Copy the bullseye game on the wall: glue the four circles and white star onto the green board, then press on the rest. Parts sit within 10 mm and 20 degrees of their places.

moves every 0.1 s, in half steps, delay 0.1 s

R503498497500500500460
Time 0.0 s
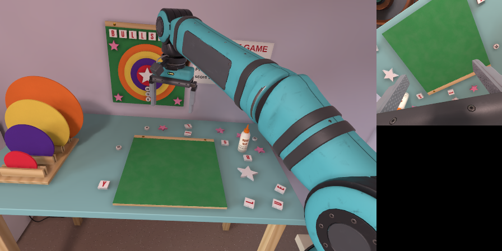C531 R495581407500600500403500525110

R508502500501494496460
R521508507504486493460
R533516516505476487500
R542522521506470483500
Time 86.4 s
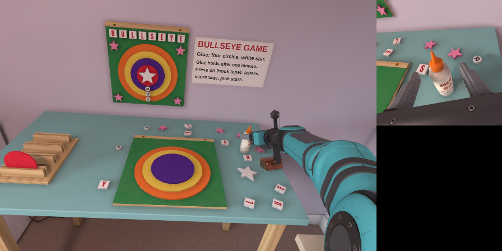C531 R575628450470549582594500535068

R493506511
hold
R498498500
hold
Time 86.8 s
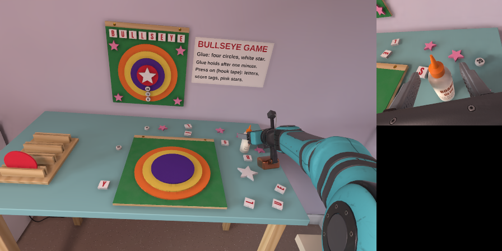C531 R574629453470549582594500535068

R500498498502500500460
R500498498502500500460
R500498498500500500460
R500498498500500500463
hold
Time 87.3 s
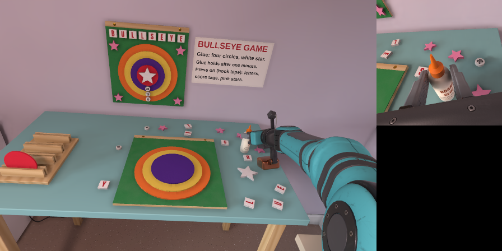C531 R574629453470548582594500535036

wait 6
R498498500
hold
hold
R497484497
R493468494498496500500
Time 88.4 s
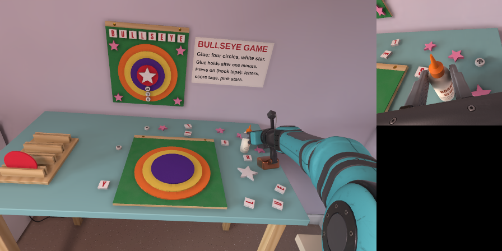C531 R574629453470548582594500535036

R473456483491480494500
R448456467482460489500
R416470447466436479500
R394486427450418469500
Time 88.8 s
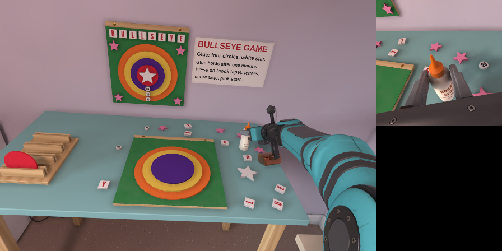C531 R571624451464552577590499543036

R385502413439410456500
R387508407433412447500
R391512406431420436500
R397514409435426429500
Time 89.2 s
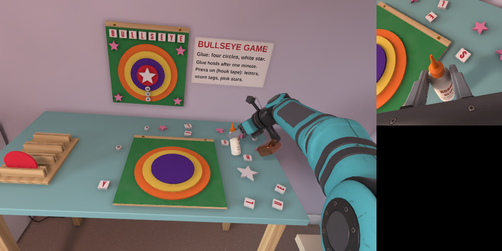C531 R553623439451579536562502579036

R405512415443436422500
R414510423452446418500
R420508431463454417500
R423506436473462415500
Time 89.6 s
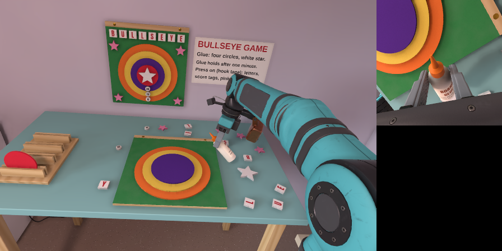C531 R537626425485599492531512594036

R426504441481466415500
R427504445493470412500
R426504449501472410500
R423506451512474410500
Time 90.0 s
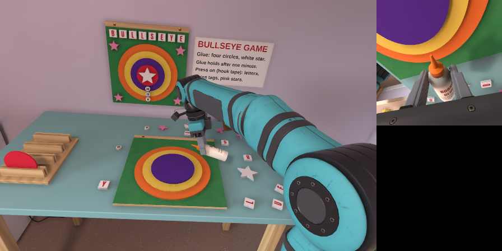C531 R525627415535592482518512598036

R419508452522476409500
R419510452532478411500
R433518463532482429500
R453520474524486452500
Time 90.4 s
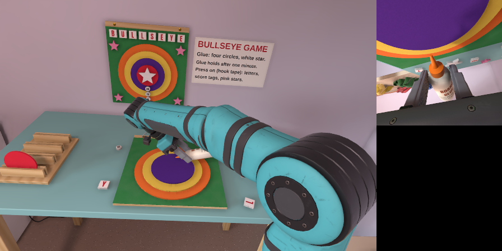C531 R512629407578562498506496600036

R479516487514494477500
hold
R499500496
R500498498500500500500
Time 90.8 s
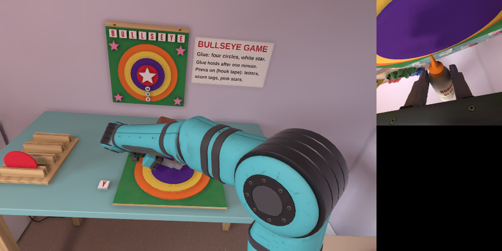C531 R505632404590544509498484599036

hold
hold
R502504499
R503516497
R505524497500500498500
